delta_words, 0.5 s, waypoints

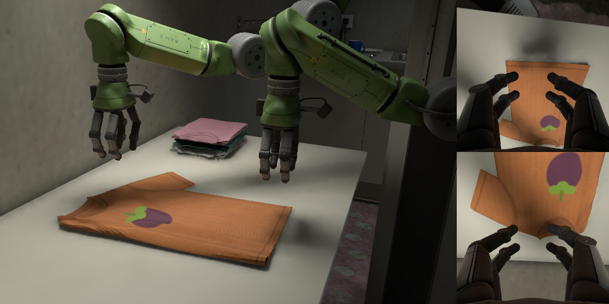R -234 306 891, 0 100 0, -29 0 -96, 47, tips 18 -32 146, 18 31 146, -18 31 146, -18 -32 146. L 105 305 786, 1 100 0, -30 0 -95, 47, tips 18 31 147, 18 -32 146, -18 -31 147, -18 31 146. Base. Camera 426, 1 33 94, 100 -2 0

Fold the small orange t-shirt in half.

R left 1 near 4 tipaway 0 open 1t500500500i500500500m500500500r500500500 L left 1 down 1 near 4 tipaway 0 close 1t500500500i500500500m500499500r500501500 B483484500
